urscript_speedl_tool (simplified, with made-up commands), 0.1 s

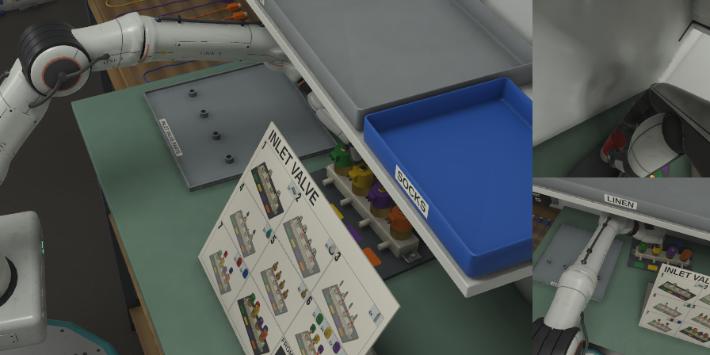R 186 1068 1208, 28 96 -4, 70 -23 -68, 13, tips 21 42 176, 24 90 178, 9 63 91, -14 59 81, -31 59 73. Base. Camera 1130, -2 68 74, 100 3 0

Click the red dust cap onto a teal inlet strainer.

speedl(in_tool([-0.002, -0.005, 0.013, 0.00, 0.00, 0.02]), a=5)
rq_move(255)
set_thumb([-0.015, -0.131, 0.036])
set_index([-0.008, 0.126, 0.041])
set_middle([0.000, -0.005, 0.010])
set_ring([0.000, 0.000, 0.000])
set_little([-0.006, 0.002, 0.010])
set_base([0.000, 0.000, 0.00])
